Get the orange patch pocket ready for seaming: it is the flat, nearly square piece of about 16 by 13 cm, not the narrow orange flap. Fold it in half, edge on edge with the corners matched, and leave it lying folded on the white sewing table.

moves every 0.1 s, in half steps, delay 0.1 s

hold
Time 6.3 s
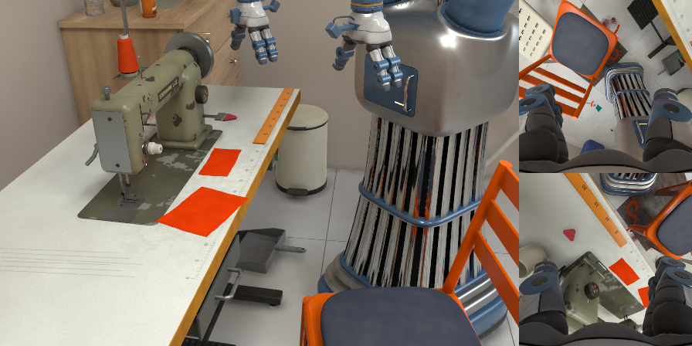C528 R494603599500600500556500417115t500428616i515570617m485570617e525499650 L550594524500600500444500583115t500572616i515429617m485429617e603489548

R500498500 L500498500
hold
Re504506503 Le506506503
Re507510507 Le511512505
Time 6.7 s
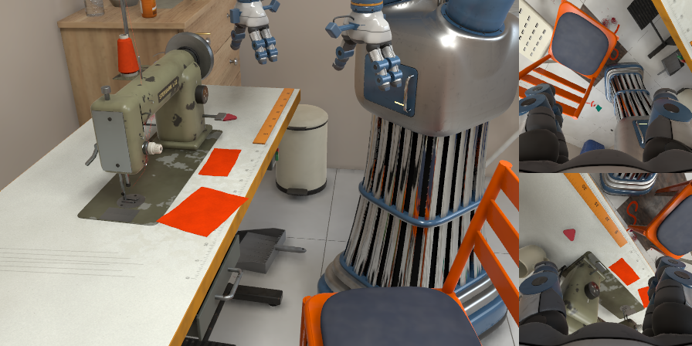C528 R494603599500600500556500417115t500428616i515570617m485570617e525500650 L550594524500600500444500583115t500572616i515429617m485429617e604490549

Re509512509 Le513514506
R500496502e509514509 Le513516506
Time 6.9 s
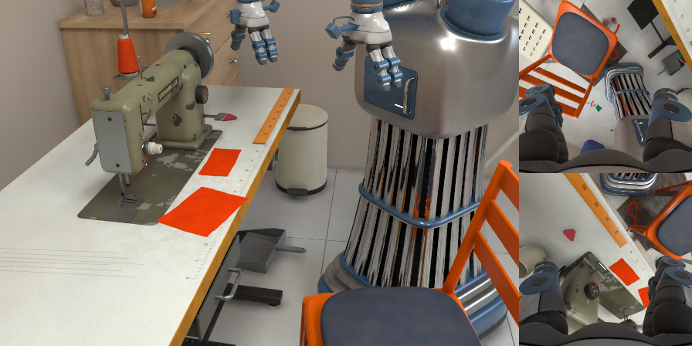C528 R494603599500600500556500417115t500428616i515570617m485570617e526501651 L550594524500600500444500583115t500572616i515429617m485429617e605492549

Re511518511 Le515520508
Re511520511 Le517522508
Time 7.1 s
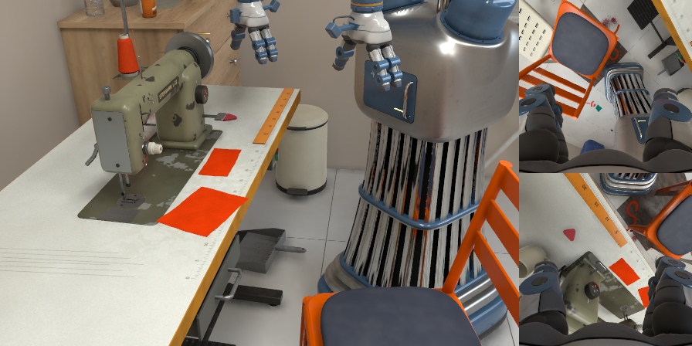C528 R494603599500600500556500417115t500428616i515570617m485570617e527503652 L550594524500600500444500583115t500572616i515429617m485429617e607494550

Re513522510 L502498502e517524508
Re513524510 Le517526508
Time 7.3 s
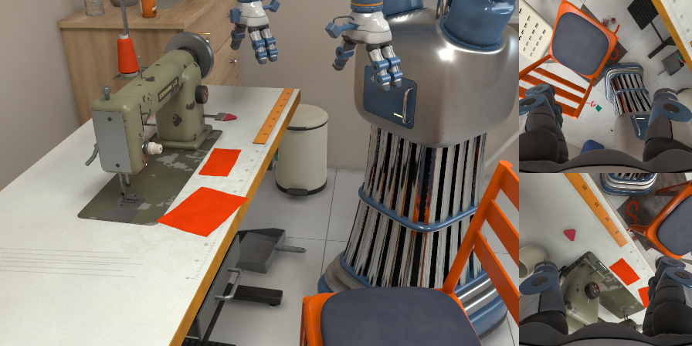C528 R494603599500600500556500417115t500428616i515570617m485570617e529506653 L550594524500600500444500583115t500572616i515429617m485429617e609497551

Re513526510 Le515528508
Re513526508 Le515530508
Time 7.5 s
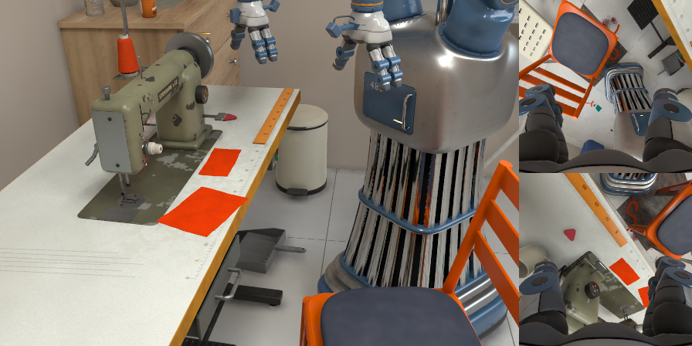C528 R494603599500600500556500417115t500428616i515570617m485570617e530509654 L550594524500600500444500583115t500572616i515429617m485429617e610500552

Re513526508 Le515530508
Re513528508 Le515530508
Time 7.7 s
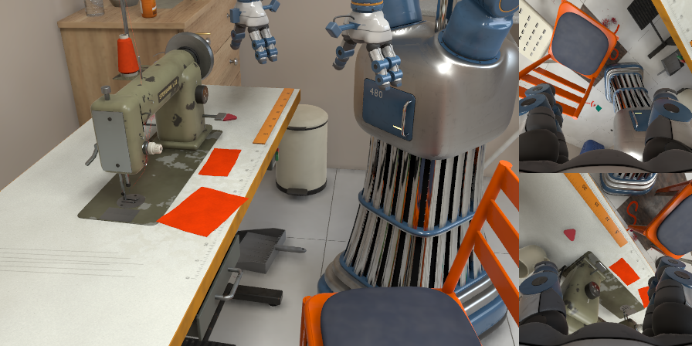C528 R494603599500600500556500417115t500428616i515570617m485570617e532512655 L550594524500600500444500583115t500572616i515429617m485429617e612503553

Re513528508 Le513532506
R502500500e511530509 Le513532506
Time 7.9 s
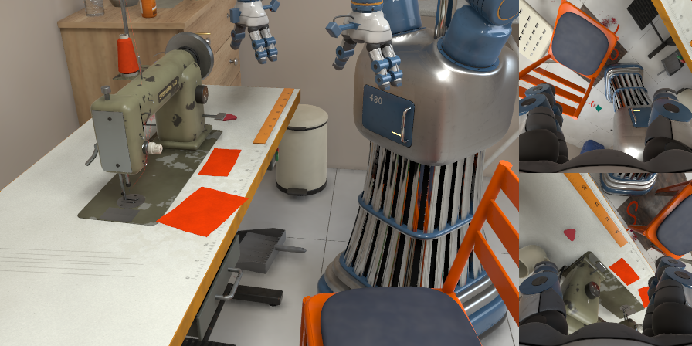C528 R494603599500600500556500417115t500428616i515570617m485570617e533515656 L550594524500600500444500583115t500572616i515429617m485429617e614507554

Re511528507 Le511532507
Re509524505 L500500500e509528505
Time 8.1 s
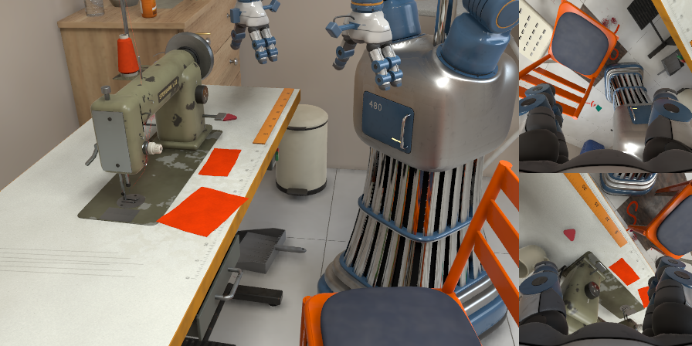C528 R494603599500600500556500417115t500428616i515570617m485570617e534518657 L550594524500600500444500583115t500572616i515429617m485429617e615510554

R500500500e506520503 Le506522503
Re506516503 Le506518503
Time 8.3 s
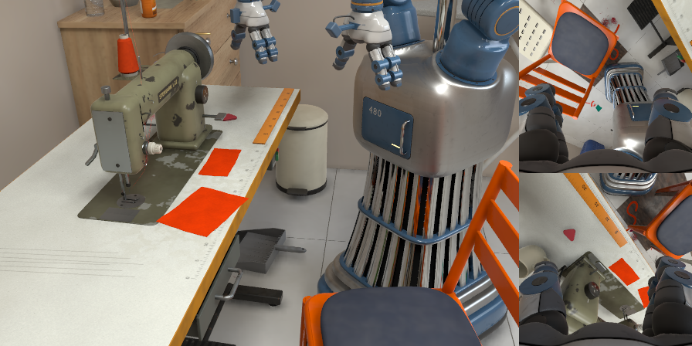C528 R494603599500600500556500417115t500428616i515570617m485570617e535519658 L550594524500600500444500583115t500572616i515429617m485429617e616512555

Re504514501 Le504516501
L502502500
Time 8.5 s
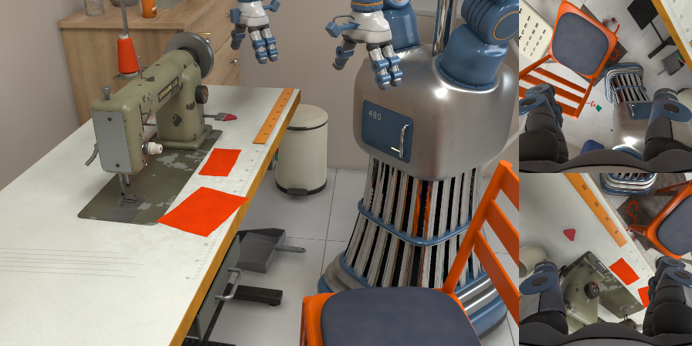C528 R494603599500600500556500417115t500428616i515570617m485570617e536522658 L550594524500600500444500583115t500572616i515429617m485429617e617515555

hold
hold
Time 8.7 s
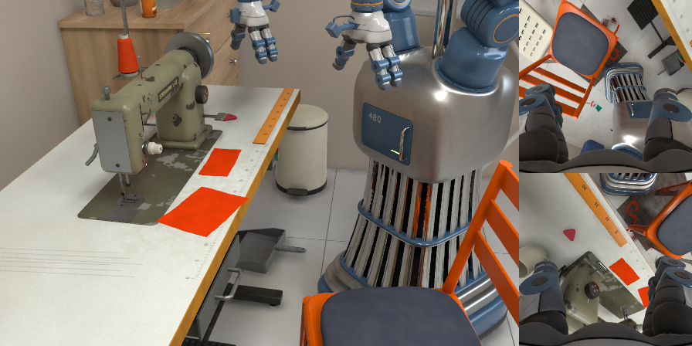C528 R494603599500600500556500417115t500428616i515570617m485570617e536522658 L550594524500600500444500583115t500572616i515429617m485429617e617515555

hold
R502500504 L482508498502492504500t500498500i500504500m500504500
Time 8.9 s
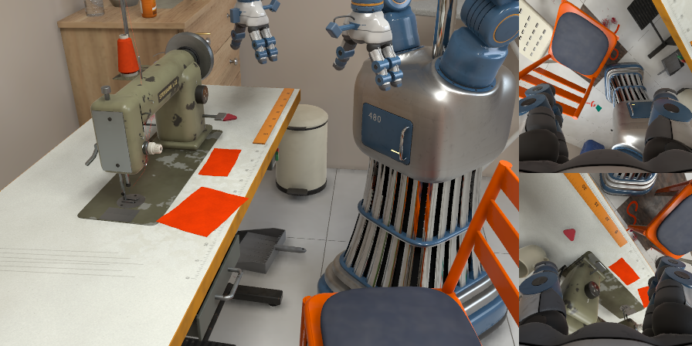C528 R494603599500600500556500417115t500428616i515570617m485570617e536522658 L550594524500600500444500583115t500572616i515429617m485429617e617515555

R505498505 L463518495505484507500t500491500i500509500m500509500
R503496508 L444528489506478513500t500488500i500512500m500512500
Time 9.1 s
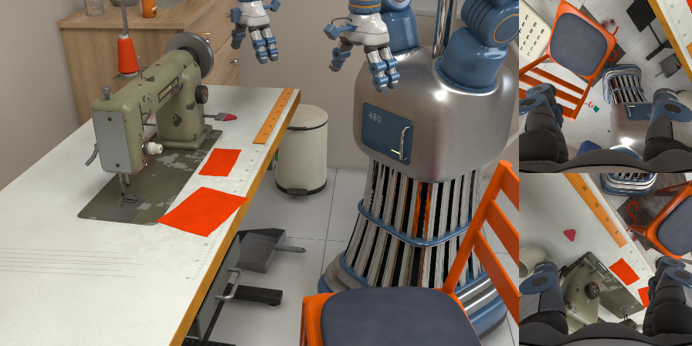C528 R494603599500600500556500417115t500428616i515570617m485570617e536521658 L546596523497600502439497579113t500569616i515434618m485434618e613516554

R505494509 L432534487508474517500t500489500i500511500m500511500
R506492511 L428536487508472517500t500490499i500511499m500511499
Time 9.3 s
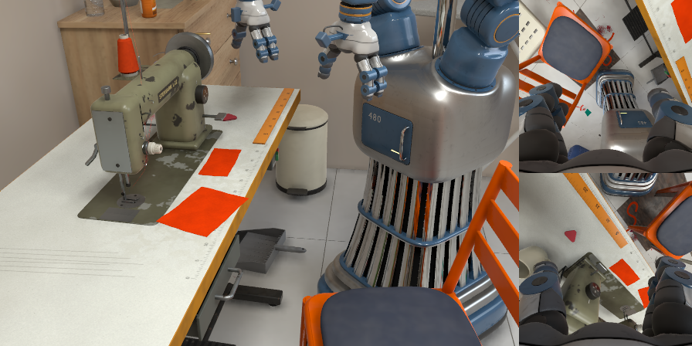C528 R495602600500600500556500417115t500428616i515570617m485570617e537521659 L539600521491599504432491573097t500561616i515441618m485441618e609519552

R506492511 L426536487508470517500t500489500i500511500m500511500
R507492511 L426536487508470517500t500489500i500511500m500511500
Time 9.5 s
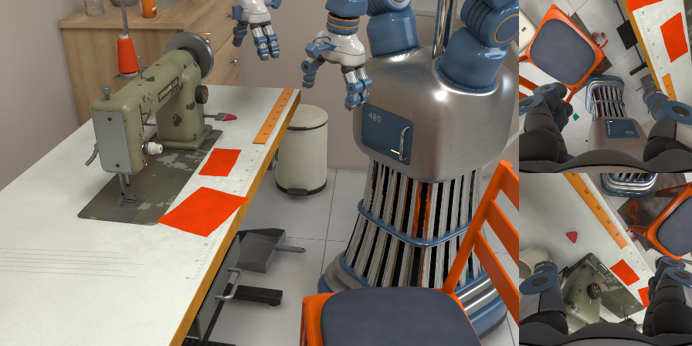C528 R495601602500600500556500417115t500428616i515570617m485570617e538520661 L530604520484599506425484564086t500555616i515447617m485447617e603523550

R507492511 L426536485508470517500t500489500i500512500m500512500
R505492509 L428536485508470517500t500489500i500512500m500512500
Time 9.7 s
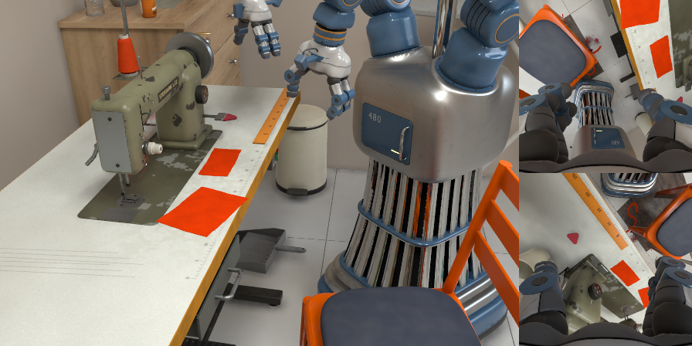C528 R496600603500600500556500417115t500428616i515570617m485570617e539519662 L522608518478597507419477554073t500549616i515453618m485453618e598527548

R505494509 L426536487508470517500t500489500i500512500m500512500
R507494511 L426534487509470519500t500488500i500512500m500512500
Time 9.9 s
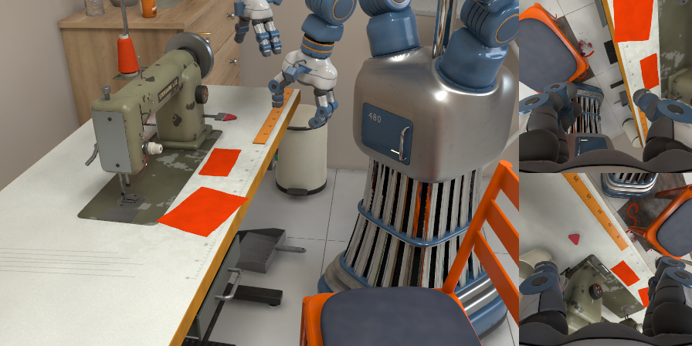C528 R497600604500600500556500417115t500428616i515570617m485570617e539519662 L514612517471595508415470543060t500543616i515460618m485460618e593532547

R507492511 L426534487507470519500t500493500i500502500m500502500
R506490511 L428536487506470517500t500493499i500506499m500506499
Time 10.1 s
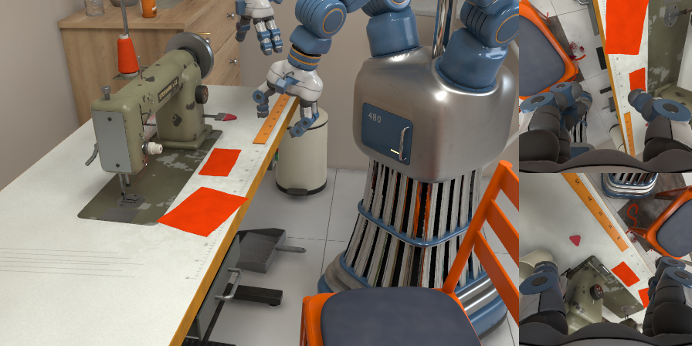C528 R497599605500600500556500417115t500428616i515570617m485570617e541518664 L506616515463593506413463532050t500537616i515465618m485465618e589537546

R506492511 L426536487508470517500t500497500i500503500m500503500
R506494511 L426536487508470517500t500496499i500504499m500504499
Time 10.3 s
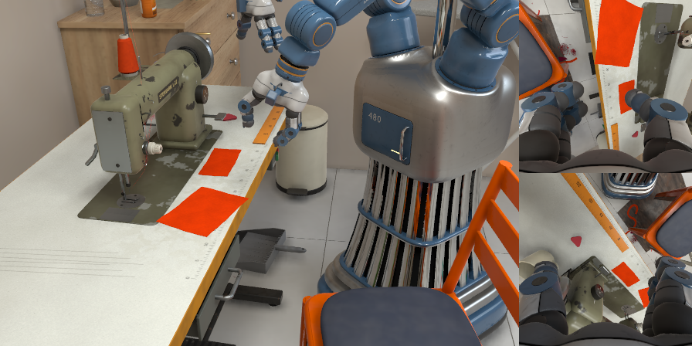C528 R498598606500600500556500417115t500428616i515570617m485570617e541517665 L497621514457590505412457521046t500534616i515466617m485466617e584542545

R507492511 L428538487508472517500t500489497i500509498m500509498
R507492511 L428548489506476515500t500498500i500502500m500502500
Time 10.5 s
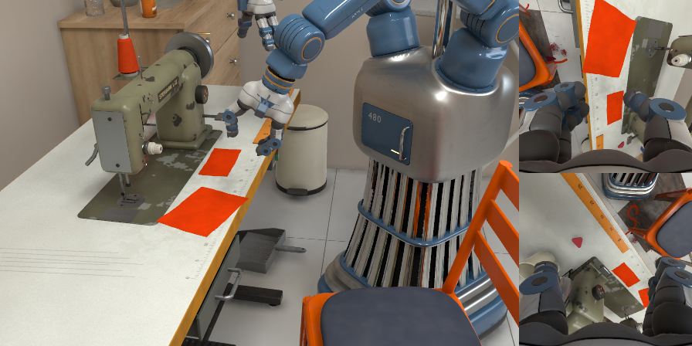C528 R498598607500600500556500417115t500428616i515570617m485570617e542517665 L491624513453588503413453512043t500533616i515468617m485468617e581545545

R505492509 L432560491506480513500t500494498i500505499m500505499
R503494508 L449566495503488508500t500503501i500498501m500498501
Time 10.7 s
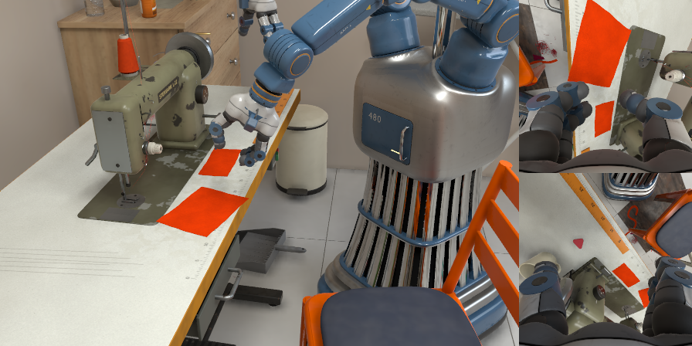C528 R499596608500600500556500417115t500428616i515570617m485570617e543516666 L481632511447585501415447502035t500529615i515471617m485471617e574558545

R505496507 L466562498501494504500t500503501
R505496507 L478548501
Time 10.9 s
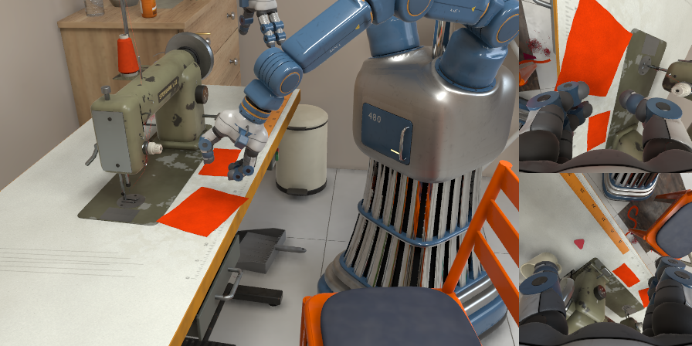C528 R499596609500600500556500417115t500428616i515570617m485570617e544516667 L477639511446584500416446500037t500530615i515471617m485471617e570566545

L486534502
R502498502 L492518501
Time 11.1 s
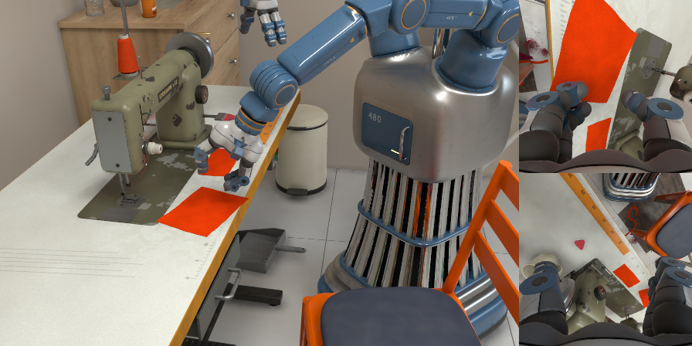C528 R500596610500600500556500417115t500428616i515570617m485570617e544516667 L476643511446584500416446499039t500531616i515470617m485470617e569570546

hold
hold
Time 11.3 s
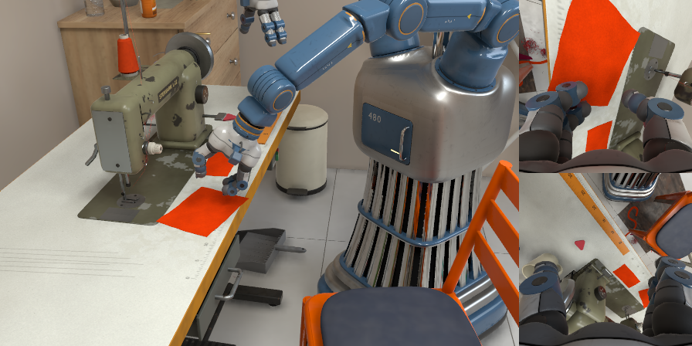C528 R500596610500600500556500417115t500428616i515570617m485570617e544516667 L475644511446584500416446499040t500532616i515469617m485469617e569571546

hold
hold
hold
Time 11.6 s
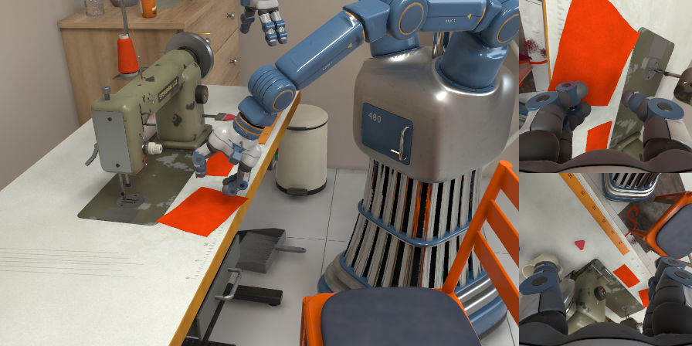C528 R500596610500600500556500417115t500428616i515570617m485570617e544516667 L475644511446584500416446499040t500532616i515469617m485469617e569571546

L500508500
L498526498500502500500
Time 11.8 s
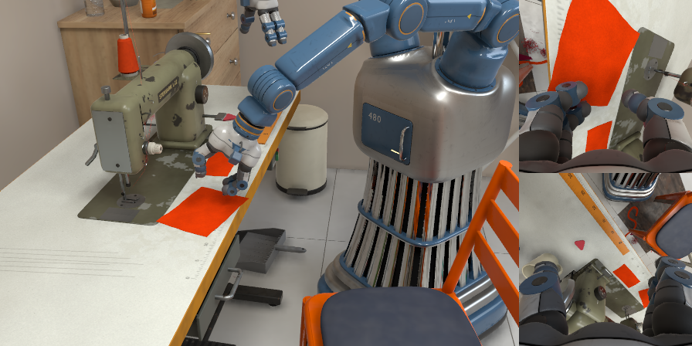C528 R500596610500600500556500417115t500428616i515570617m485570617e544516667 L475644511446584500416446499040t500532616i515469617m485469617e569571546

L498536496
L500534498
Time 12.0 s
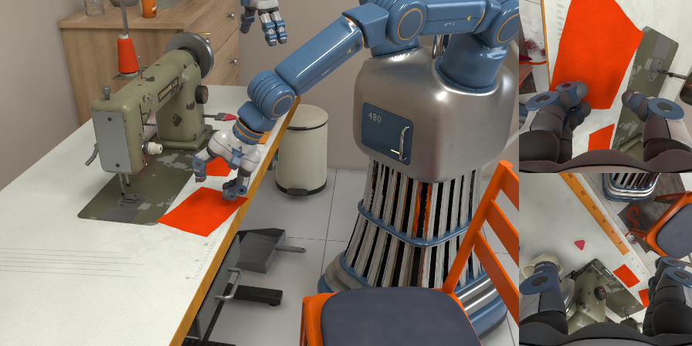C528 R500596610500600500556500417115t500428616i515570617m485570617e544516667 L475647511446584500416446500040t500532616i515469617m485469617e568574545

L502526500
L502520502
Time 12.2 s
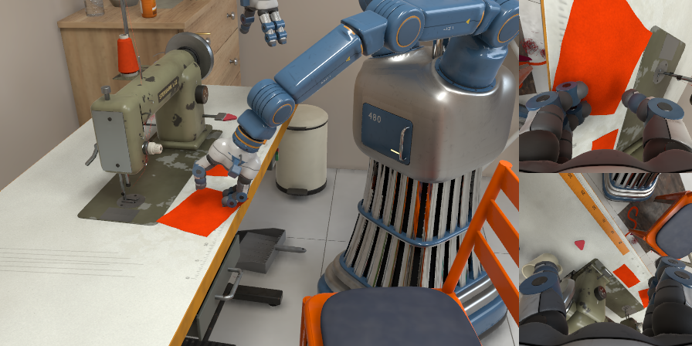C528 R500596610500600500556500417115t500428616i515570617m485570617e544516667 L475650510445584500416445500039t500532616i515471617m485471617e568578545

hold
hold
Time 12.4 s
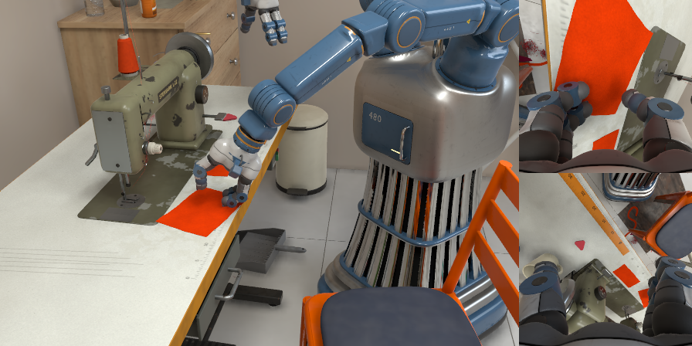C528 R500595610500600500556500417115t500428616i515570617m485570617e544516667 L475651510446584500416446500037t500532616i515472617m485472617e568578545

L498516502m500497501
Li500496501m500496501
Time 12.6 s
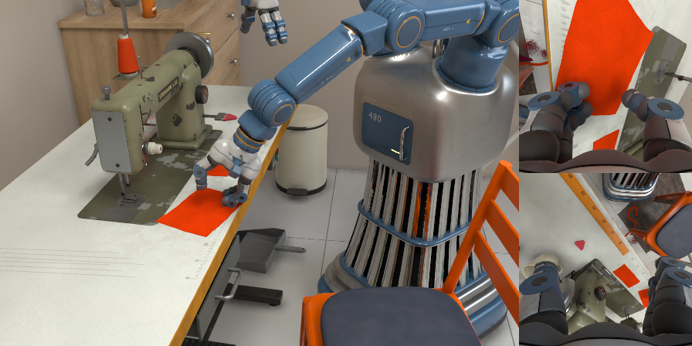C528 R500596610500600500556500417115t500428616i515570617m485570617e544516667 L475651510446584500416446500037t500532616i515472617m485472617e568578545

hold
Li500495501m500495501
hold
L498514502500496502500i500494502m500495502
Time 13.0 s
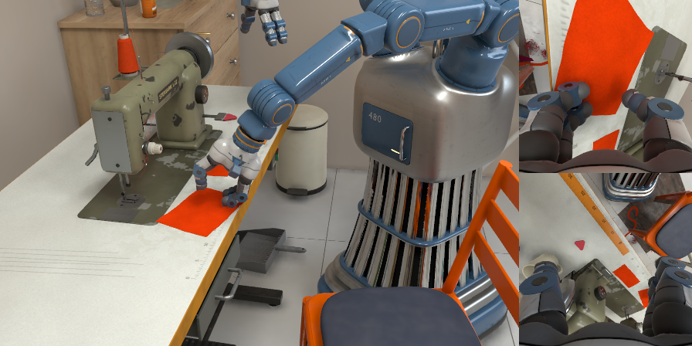C528 R500596610500600500556500417115t500428616i515570617m485570617e544516667 L475651510446584500416446500037t500532616i515472617m485472617e568578546

L499514506501488504500m500494502
L499514510502480504500i500494502
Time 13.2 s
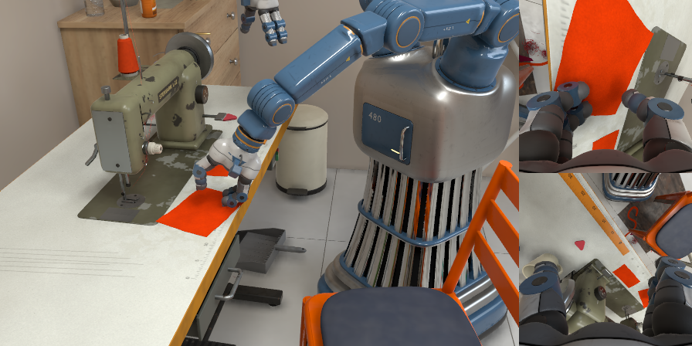C528 R500596610500600500556500417115t500428616i515570617m485570617e544516667 L475650510446584498416446498038t500532616i516471617m485471617e567576546

L498516516502472502500
L499516520502468500500i499494501
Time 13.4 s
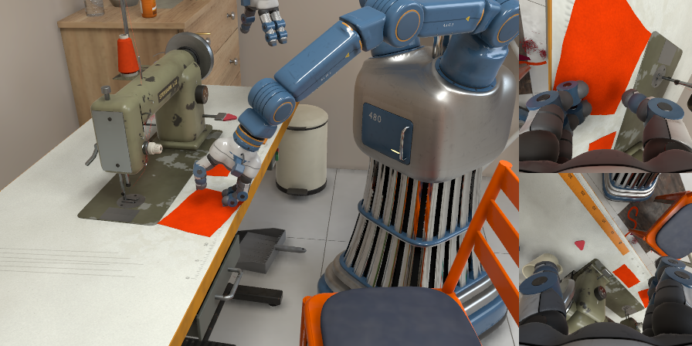C528 R500596610500600500556500417115t500428616i515570617m485570617e544516667 L475650511445584494417445491039t500532616i517471617m486470617e566573549

L501516520502466500500i498494501m498494501
L500516518502464502500m497494501
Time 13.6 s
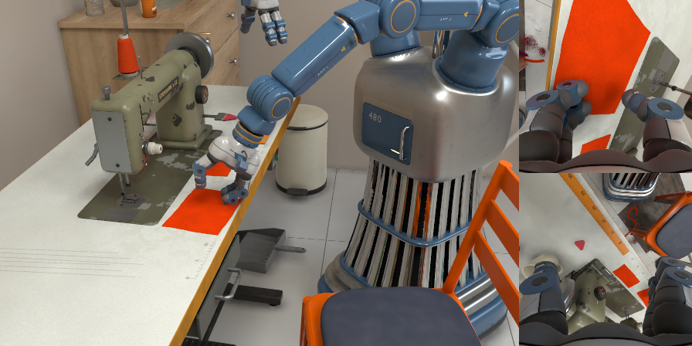C528 R500596610500600500556500417115t500428616i515570617m485570617e544516667 L474650513447584487419445481038t500532616i517471617m487471617e564570554

L502516518502464502500i497493501
L502518518500464500500m496494501e472504568
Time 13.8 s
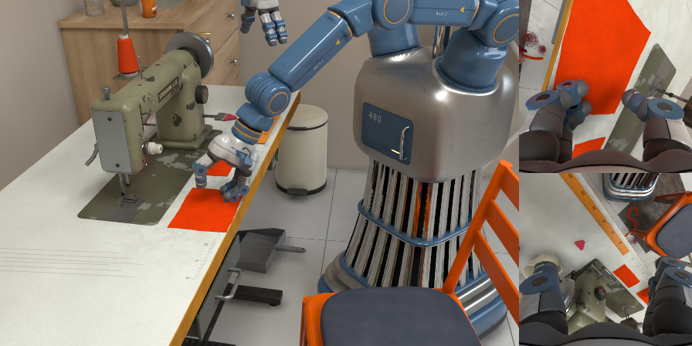C528 R500596610500600500556500417115t500428616i515570617m485570617e544516667 L474650514448584482421445472038t500532616i517471617m487471617e563569556

L504520518500464500500e468516583
L504520518502468500500i497492502m496493502e471528584
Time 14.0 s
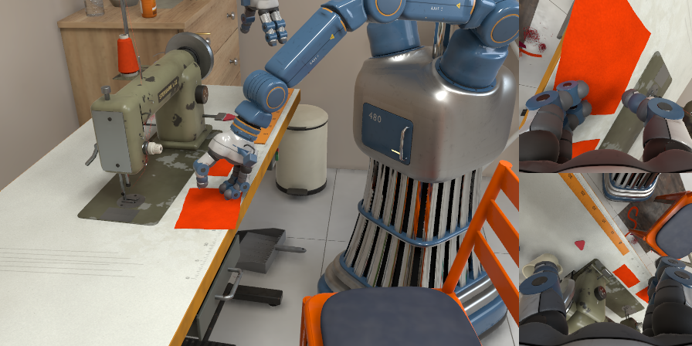C528 R500596610500600500556500417115t500428616i515570617m485570617e545516668 L475650515451584475425445462038t500532616i516471617m486471617e560569563

L502518514502474500500e477534570
L500516512500484502500i497491502e484528550
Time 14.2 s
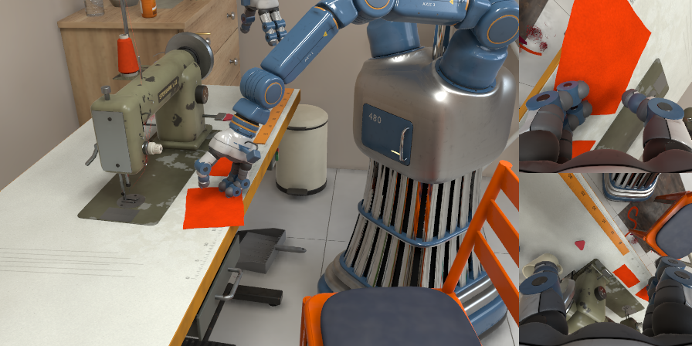C528 R500595610500600500556500417115t500428616i515570617m485570617e545516668 L475650517455584469431446452038t500532616i516471617m485471617e556573575

L499516508500492502500m497492502
L499516504
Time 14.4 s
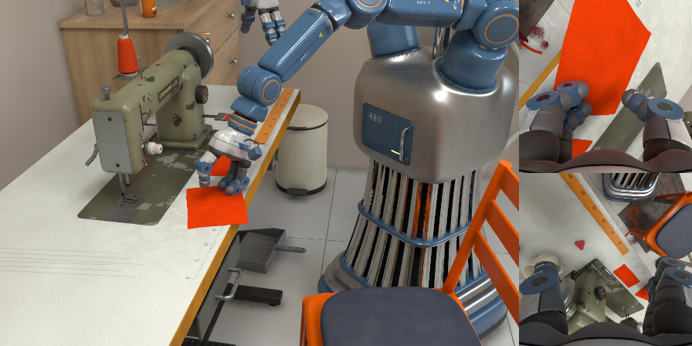C528 R500596610500600500556500417115t500428616i515570617m485570617e545516668 L475650518456584467434445449038t500532616i515471617m485471617e555574578

hold
Li498491502
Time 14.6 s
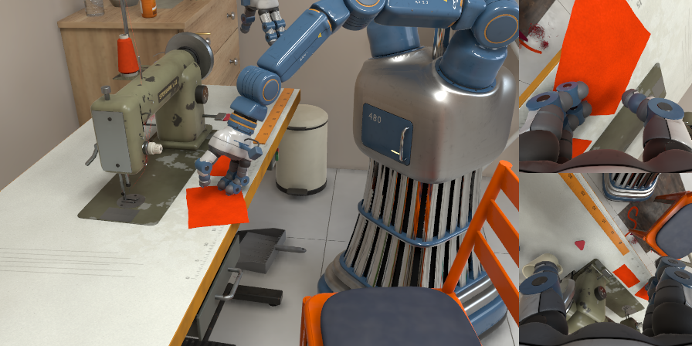C528 R500596610500600500556500417115t500428616i515570617m485570617e545516668 L475650518457584467434445449039t500532616i515470617m485470617e555574578

L500506502500502502500
L500486502500506502500e503484506
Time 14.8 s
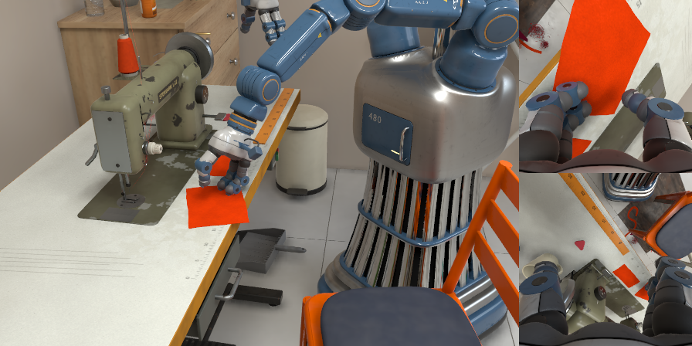C528 R500596610500600500556500417115t500428616i515570617m485570617e545516668 L475650518456584467433445449040t500532616i514469618m484469618e555573578

L502476500500514502500e506474497
L504478499500524502500i500498500m500499500
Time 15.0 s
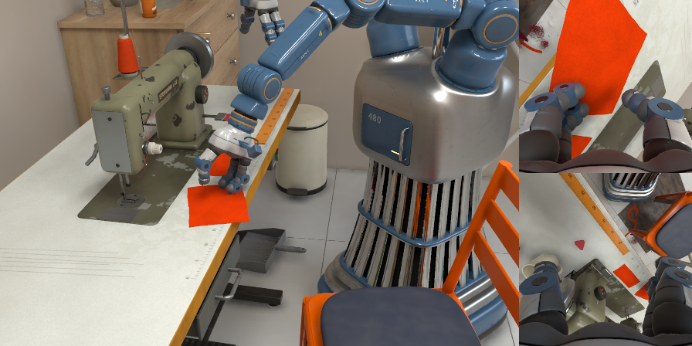C528 R500596610500600500556500417115t500428616i515570617m485570617e545516668 L475648518454584470431445453045t500532616i513463619m483464619e556571578

L506488497500530500500i501505499m502504499
L504496498500532500500i502506499m502505499
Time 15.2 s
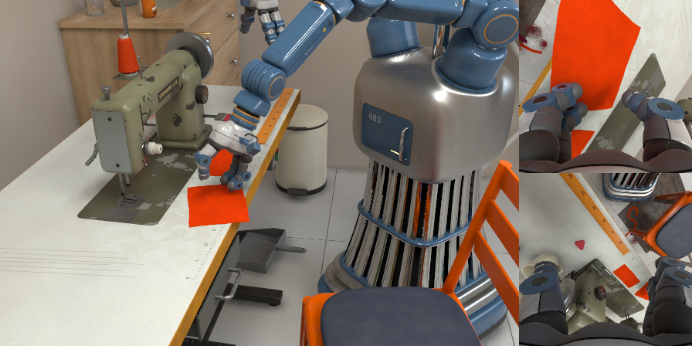C528 R500596610500600500556500417115t500428616i515570617m485570617e545516668 L476646518451584475426445461045t500532616i514464619m483465619e557568574

L502498498500532500500m502504499
L504498498500532500500i501503499
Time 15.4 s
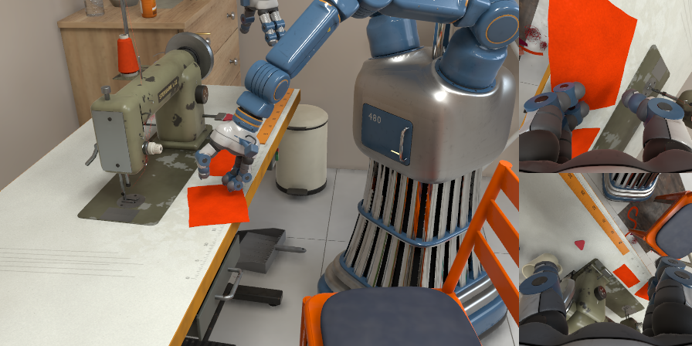C528 R500596610500600500556500417115t500428616i515570617m485570617e545516668 L476646518449584481422445470042t500532616i515467618m484468618e559566569

L504498499500532500500
L504498499500534500500
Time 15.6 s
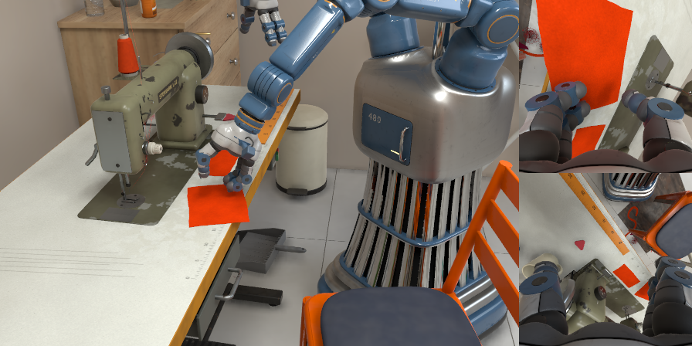C528 R500596610500600500556500417115t500428616i515570617m485570617e545516668 L476646518447584488419445480041t500532616i515469618m485469618e561565565

L504498498500530502500i500501500
L504498498500524502500
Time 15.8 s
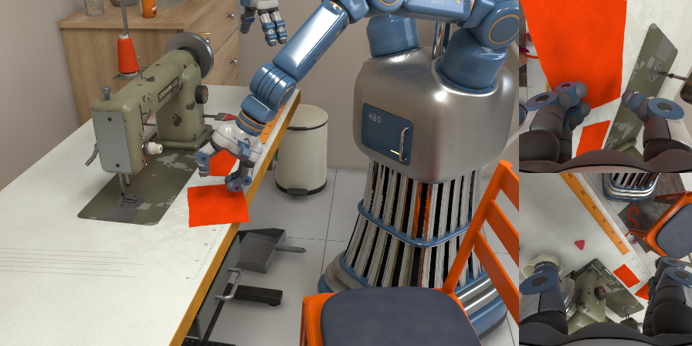C528 R500596610500600500556500417115t500428616i515570617m485570617e545516668 L476646518445584494417445490040t500532616i515469617m485469618e562565561

L502498498500518500500
L500498500500514500500
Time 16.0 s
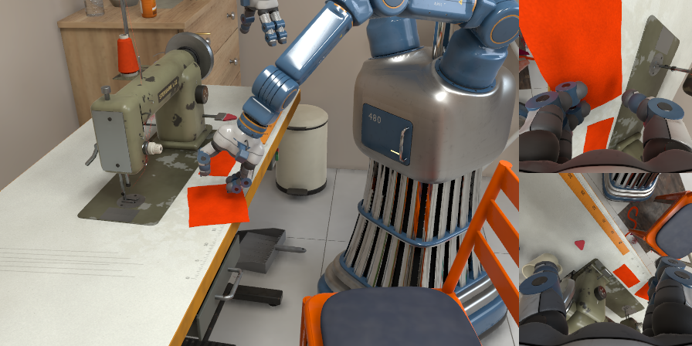C528 R500596610500600500556500417115t500428616i515570617m485570617e545516668 L477646517445583498417445497040t500532616i515469618m485469618e563566558

L502500500500508500500
hold
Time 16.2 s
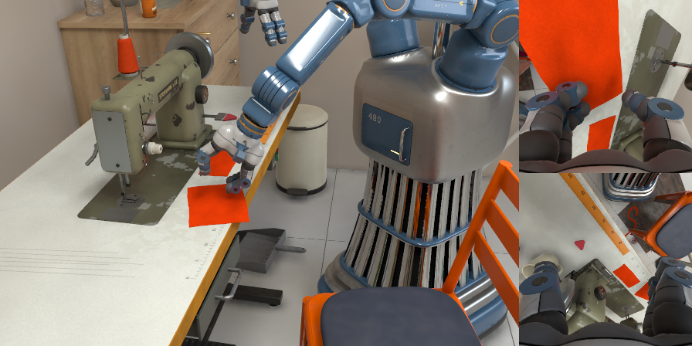C528 R500596610500600500556500417115t500428616i515570617m485570617e545516668 L477646517445583500417445500040t500532616i515469618m485469618e563567557

hold
hold
L500504500
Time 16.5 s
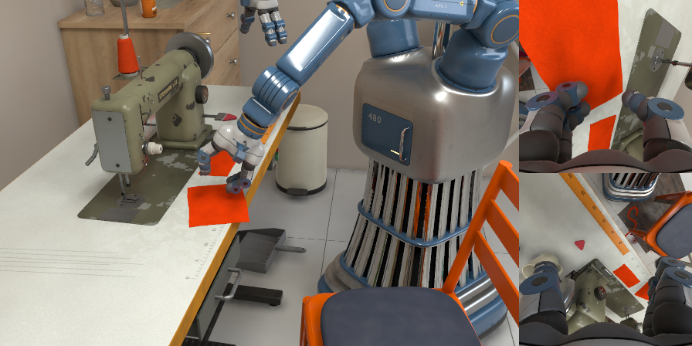C528 R500596610500600500556500417115t500428616i515570617m485570617e545516668 L477646517445583500417445500040t500532616i515469618m485469618e563567557

L500512500500502498500
L500520500
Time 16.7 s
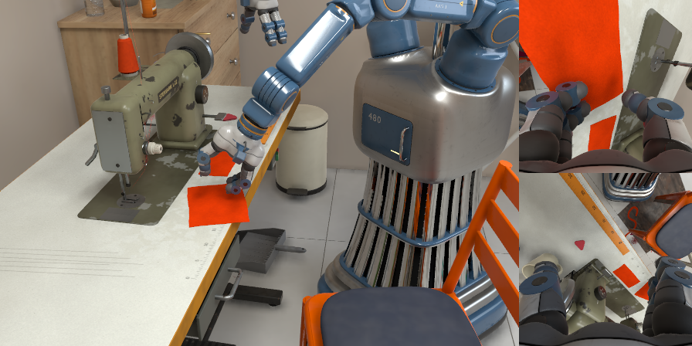C528 R500596610500600500556500417115t500428616i515570617m485570617e545516668 L477647517445584500416445500040t500532616i515469618m485469618e563568557

L500526500
L500524500
